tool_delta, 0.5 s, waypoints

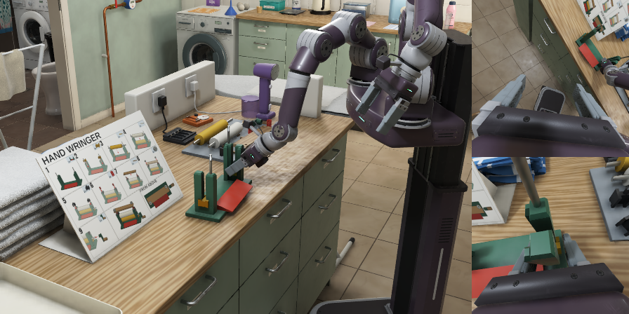R -5 774 1676, -70 67 26, 35 1 94, 51. L 336 472 1311, -49 87 0, -30 -16 94, 94. Base. Camera 836, 0 40 92, 100 0 0

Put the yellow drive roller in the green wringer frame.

R517502419504497492500 L500500500 B500500500
